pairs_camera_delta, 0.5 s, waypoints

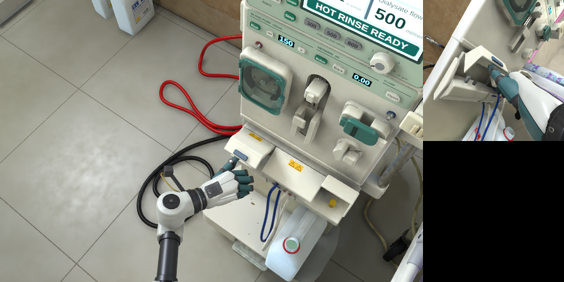R 81 114 1174, 60 6 80, 69 -55 -48, 0, tips 65 95 80, 22 55 82, 5 56 86, -10 50 80, -30 44 66. Camera 1662, -5 -47 -88

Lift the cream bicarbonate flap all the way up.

position x=+18 y=-49 z=-33 rotation rx=+0.1 ry=+0.1 rz=+0.0 thumb thumb_x=-1 thumb_y=+0 thumb_z=+0 index index_x=+0 index_y=+1 index_z=+0 middle middle_x=+0 middle_y=+0 middle_z=+0 ring ring_x=+3 ring_y=+0 ring_z=+0 little little_x=-3 little_y=+2 little_z=+2
